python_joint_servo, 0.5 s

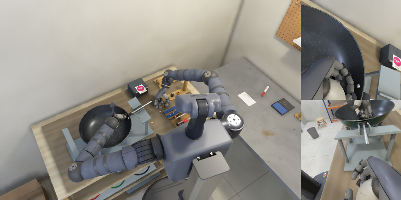R joints 91 14 -125 58 -20 77 128, 475 -48 151, -69 -11 -71, 0 99 -16, 12, tips 18 28 106, 17 66 108, 7 44 74, -10 41 66, -21 39 59. L joints 18 72 -36 129 47 -50 126, 476 222 182, 28 -79 -55, -65 -57 50, 0, tips 17 -40 105, 20 -51 107, 6 -44 68, -10 -42 60, -21 -40 55. Torso joints 728. Base. Camera -417 386 1478, 58 -22 -78, -33 -94 2
right.servo_j([1.581, 0.242, -2.188, 1.015, -0.347, 1.347, 2.241])
right.gripper.move(0.012)
right.move_thumb(0.018, 0.028, 0.106)
right.move_index(0.017, 0.066, 0.108)
right.move_middle(0.007, 0.044, 0.074)
right.move_ring(-0.010, 0.041, 0.066)
right.move_little(-0.021, 0.039, 0.059)
left.servo_j([0.319, 1.259, -0.620, 2.251, 0.819, -0.869, 2.197])
left.gripper.move(0.000)
left.move_thumb(0.017, -0.040, 0.105)
left.move_index(0.020, -0.051, 0.107)
left.move_middle(0.006, -0.044, 0.068)
left.move_ring(-0.010, -0.042, 0.060)
left.move_little(-0.021, -0.040, 0.055)
torso.move(0.728)
base.move(0.000, 0.000, 0.000)

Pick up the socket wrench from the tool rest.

right.servo_j([1.571, 0.215, -2.051, 1.071, -0.667, 1.554, 1.885])
right.move_thumb(0.018, 0.029, 0.106)
left.servo_j([0.317, 1.260, -0.620, 2.250, 0.818, -0.865, 2.197])
left.move_thumb(0.018, -0.041, 0.105)
left.move_index(0.020, -0.049, 0.107)
left.move_little(-0.022, -0.040, 0.055)
torso.move(0.729)
